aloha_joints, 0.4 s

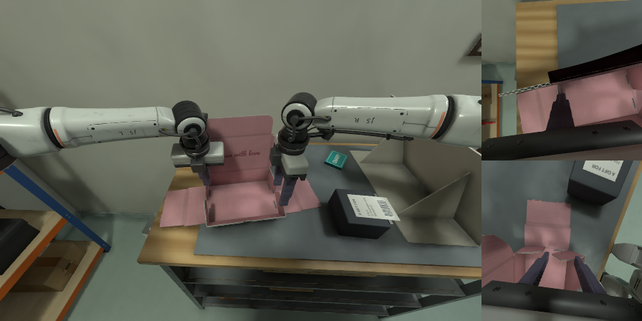R joints 99 29 -104 93 -82 80 -32, 480 -120 98, -1 0 -100, -100 -7 1, 64. L joints 94 27 -101 93 -98 76 -109, 533 111 87, 22 1 -98, 7 -100 0, 0. Torso joints 364. Base. Head 0 42. Camera 152 0 520, 74 0 -67, 0 -100 0
[1.648, 0.478, -1.767, 1.616, -1.714, 1.331, -1.908, 0.00, 1.720, 0.500, -1.812, 1.615, -1.437, 1.401, -0.559, 0.50, 0.364, 0.000, 0.000, 0.000, -0.001, 0.735]

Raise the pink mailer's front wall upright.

[1.636, 0.474, -1.775, 1.604, -1.720, 1.320, -1.916, 0.00, 1.675, 0.429, -1.811, 1.438, -1.445, 1.389, -0.661, 0.47, 0.363, 0.000, 0.000, 0.000, -0.001, 0.734]
